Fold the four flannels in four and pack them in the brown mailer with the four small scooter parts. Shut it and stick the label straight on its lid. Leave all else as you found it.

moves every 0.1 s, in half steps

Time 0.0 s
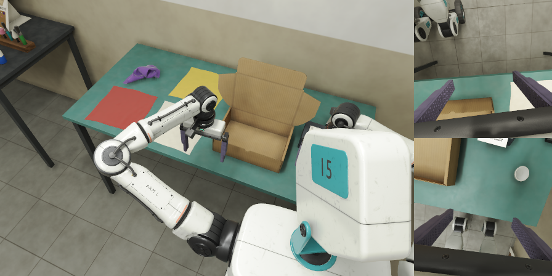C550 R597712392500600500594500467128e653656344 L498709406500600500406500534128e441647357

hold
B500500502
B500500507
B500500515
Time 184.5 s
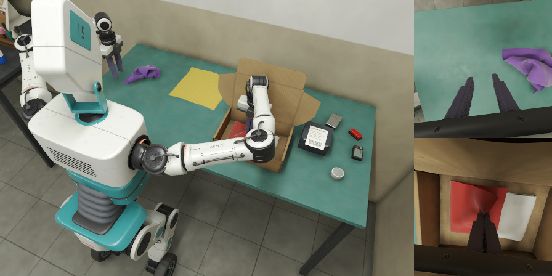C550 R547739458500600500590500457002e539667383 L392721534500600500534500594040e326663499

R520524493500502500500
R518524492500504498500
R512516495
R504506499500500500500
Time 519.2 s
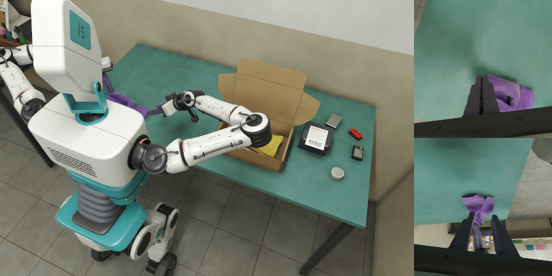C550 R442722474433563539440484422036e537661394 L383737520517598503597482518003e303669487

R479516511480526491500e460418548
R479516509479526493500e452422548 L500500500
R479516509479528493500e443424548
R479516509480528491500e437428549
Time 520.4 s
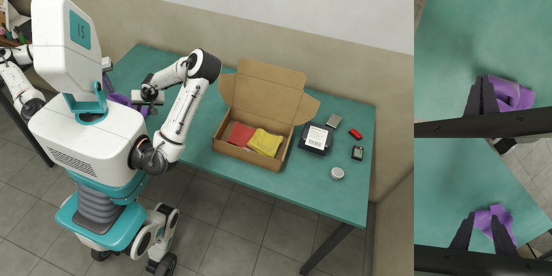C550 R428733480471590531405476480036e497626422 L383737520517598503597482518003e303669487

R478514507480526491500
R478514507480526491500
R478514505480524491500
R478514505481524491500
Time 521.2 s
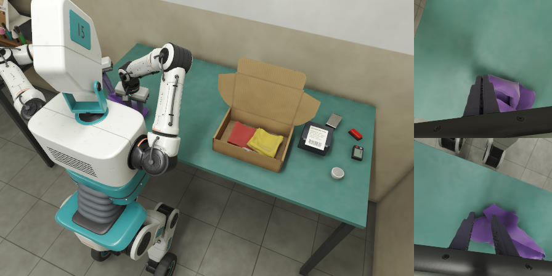C550 R418739482492599508404490525036e475631438 L383737520517598503597482518003e303669487

R476512505481524491500
R485506503489514495500
R496502501
hold
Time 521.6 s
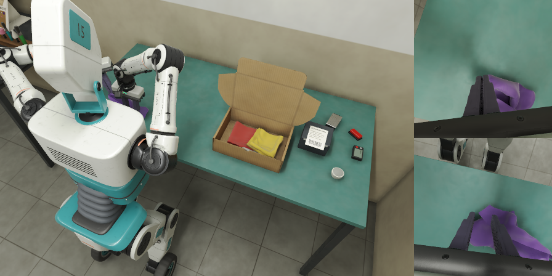C550 R415740483495600502406495533036e469634441 L383737520517598503597482518003e303669487

hold
R500516502
R500532502
R500536502e498522516
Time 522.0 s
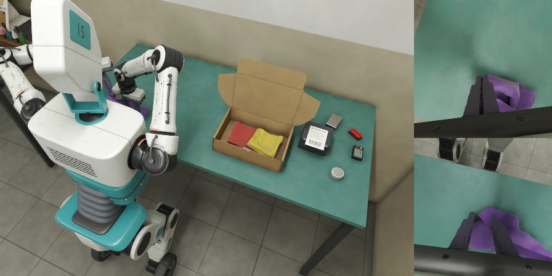C550 R415745483495600502406495533036e468636443 L383737520517598503597482518003e303669487

R500532502e508526518
R500528500e510526517
R500524500e507522512
R500520502e506518510
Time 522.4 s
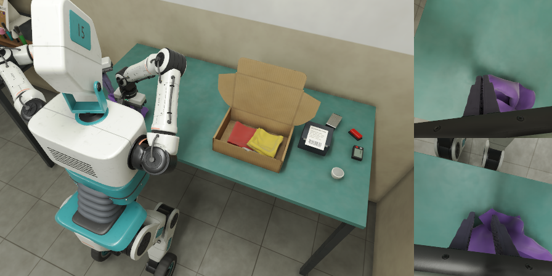C550 R415751483495600502406495533036e470641446 L383737520517598503597482518003e303669487

R500516502e506516510
R500510502
R500506500
hold
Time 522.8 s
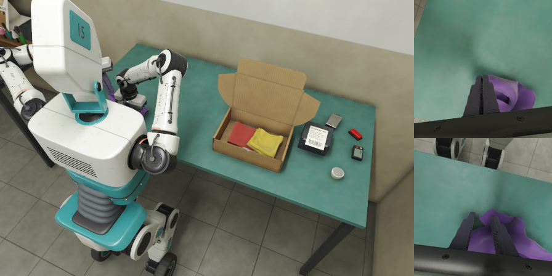C550 R415752483495600502406495533036e471643447 L383737520517598503597482518003e303669487

R500502500
R500502500500500500496
hold
hold
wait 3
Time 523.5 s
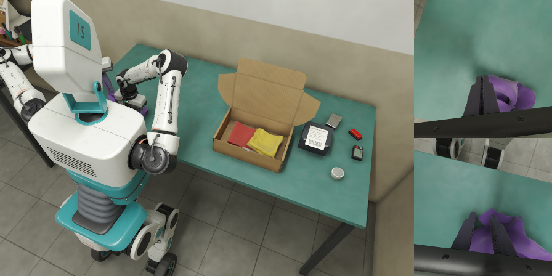C550 R415752483495600502406494533032e471643447 L383737520517598503597482518003e303669487

R500502500498500500495
hold
R498502500500500500494
R496502501501500502500
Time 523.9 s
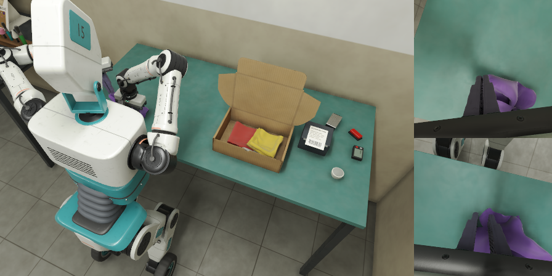C550 R415752483494600502406494533021e471644448 L383737520517598503597482518003e303669487

R496502501500500502496
R496502501500500500500
R496502501500500500495
R494502501
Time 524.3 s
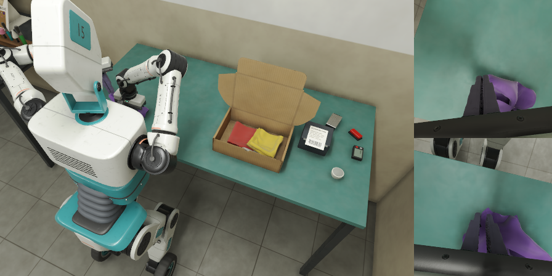C550 R414752484493600502406493533012e471644448 L383737520517598503597482518003e303669487

R496502501500500500497
R493502502
R493502502500500500497
R494502501
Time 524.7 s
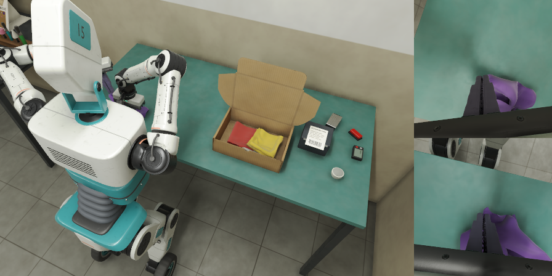C550 R413752484493600503406493533003e470644448 L383737520517598503597482518003e303669487

R496502501498500500495e503510505
R496502501e502512507
R496502501500500500500e499506504
Re498502501
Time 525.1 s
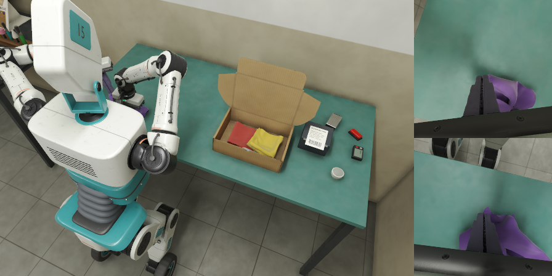C550 R412752485494600502406493534002e470645449 L383737520517598503597482518003e303669487

R498502500
hold
hold
R500486500 L502490500
R504470499 L504482499
